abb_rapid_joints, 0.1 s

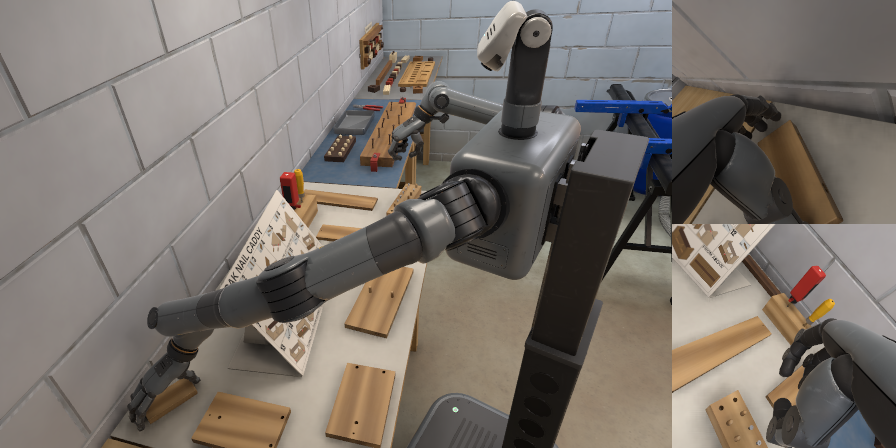R joints -8 65 14 127 81 -72 -13, 471 -336 231, 0 0 -100, 77 64 0, 12, tips 17 27 107, 26 66 109, 6 44 75, -13 41 66. L joints 51 68 -80 51 -123 51 -87, 579 594 16, 5 3 -100, -25 -97 -4, 96, tips 17 24 116, 30 -118 116, 6 -120 117, -19 -119 113. Torso joints 759. Base. Camera -159 823 892, 52 -64 -57, -81 -58 -8
T_ROB_R: MoveAbsJ [-8.3,64.7,13.7,127.4,80.6,-72.2,-12.6], vmax, fine, tool0;
T_ROB_R: g_MoveTo 11.9;
T_ROB_R: Set_thumb [16.9,26.7,107.5];
T_ROB_R: Set_index [25.7,66.1,108.9];
T_ROB_R: Set_middle [5.6,44.1,74.8];
T_ROB_R: Set_ring [-13.1,40.5,66.4];
T_ROB_L: MoveAbsJ [51.4,68.1,-79.5,51.1,-123.4,51.1,-86.7], vmax, fine, tool0;
T_ROB_L: g_MoveTo 96.0;
T_ROB_L: Set_thumb [16.9,24.1,116.4];
T_ROB_L: Set_index [30.5,-118.4,115.7];
T_ROB_L: Set_middle [5.6,-119.8,116.7];
T_ROB_L: Set_ring [-19.3,-119.2,113.3];
Set_torso [759.1];
Set_base [0.0,0.0,0.0];

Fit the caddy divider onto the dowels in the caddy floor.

T_ROB_R: g_MoveTo 12.1;
T_ROB_R: Set_thumb [17.0,25.9,107.5];
T_ROB_R: Set_index [25.8,66.2,108.9];
T_ROB_R: Set_middle [5.6,44.1,74.0];
T_ROB_R: Set_ring [-13.3,40.7,66.2];
T_ROB_L: MoveAbsJ [51.1,67.0,-79.4,49.2,-123.3,50.2,-87.3], vmax, fine, tool0;
T_ROB_L: Set_thumb [16.7,25.8,115.6];
T_ROB_L: Set_index [30.3,-118.0,115.2];
T_ROB_L: Set_middle [5.6,-119.9,116.3];
T_ROB_L: Set_ring [-19.6,-119.7,113.7];
Set_base [0.1,0.0,0.0];
